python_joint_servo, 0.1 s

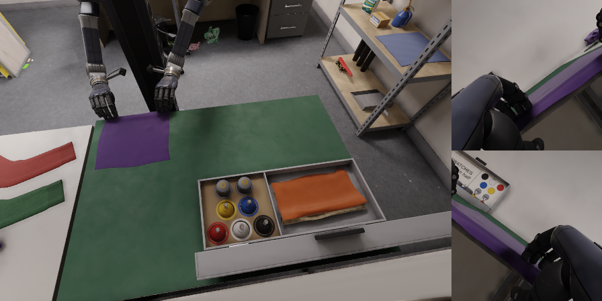R joints 18 -49 -4 88 -41 52 22, 265 -101 -8, 72 21 -66, 64 19 75, 41, tips 15 20 124, 21 75 125, 4 77 125, -13 76 122, -28 77 109. L joints -23 -45 -14 87 27 48 -27, 262 87 -8, 73 -17 -67, -65 16 -75, 44, tips 15 -17 124, 21 -75 125, 4 -76 125, -12 -74 122, -28 -77 110. Torso joints 597. Base. Camera 901 256 638, -53 7 -84, 15 99 -1
right.servo_j([0.312, -0.860, -0.065, 1.530, -0.720, 0.916, 0.385])
right.gripper.move(0.041)
right.move_thumb(0.015, 0.020, 0.124)
right.move_index(0.021, 0.075, 0.125)
right.move_middle(0.004, 0.077, 0.125)
right.move_ring(-0.013, 0.076, 0.122)
right.move_little(-0.028, 0.077, 0.109)
left.servo_j([-0.402, -0.777, -0.237, 1.519, 0.474, 0.844, -0.479])
left.gripper.move(0.044)
left.move_thumb(0.015, -0.017, 0.124)
left.move_index(0.021, -0.075, 0.125)
left.move_middle(0.004, -0.076, 0.125)
left.move_ring(-0.012, -0.074, 0.122)
left.move_little(-0.028, -0.077, 0.110)
torso.move(0.597)
base.move(0.000, 0.000, 0.000)

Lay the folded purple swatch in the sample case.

right.servo_j([0.295, -0.826, -0.070, 1.468, -0.659, 0.981, 0.336])
right.gripper.move(0.046)
right.move_thumb(0.015, 0.017, 0.125)
right.move_index(0.021, 0.078, 0.125)
right.move_ring(-0.013, 0.077, 0.122)
right.move_little(-0.028, 0.079, 0.109)
left.servo_j([-0.418, -0.743, -0.237, 1.459, 0.456, 0.925, -0.451])
left.gripper.move(0.045)
left.move_thumb(0.015, -0.017, 0.125)
left.move_index(0.021, -0.077, 0.125)
left.move_ring(-0.012, -0.077, 0.122)
left.move_little(-0.027, -0.080, 0.109)
